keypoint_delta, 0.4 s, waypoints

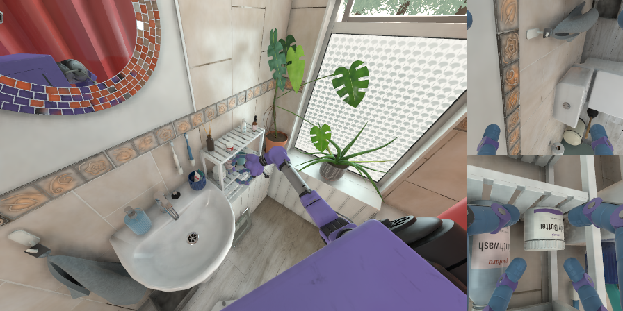R 15 679 624, -74 65 17, -61 -55 -56, 81, tips 0 -52 179, 49 0 178, 0 49 178, -49 0 178. L -474 208 67, -30 90 31, 95 26 18, 195, tips 0 110 179, 110 0 179, 0 -110 179, -110 0 179. Head -24 41. Camera 962, 0 66 75, 100 0 0

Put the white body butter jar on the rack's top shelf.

R479505506479482491509503504t500510498i487500497m500487497r513500497 L500500500 E500501
